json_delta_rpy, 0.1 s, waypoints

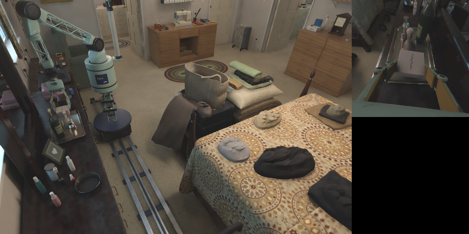R 631 -326 105, 65 12 -75, 16 -99 -2, 93. Base. Camera 2297 221 1135, -76 22 -61, 27 96 0

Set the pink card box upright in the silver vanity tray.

{"arm": {"position": {"x": 2.5, "y": 1.4, "z": -46.0}, "rotation": {"roll": -0.8, "pitch": -0.3, "yaw": -0.2}, "grip": 0.52}, "base": {"forward": -0.2, "left": -0.2, "turn_left": 0.0}}
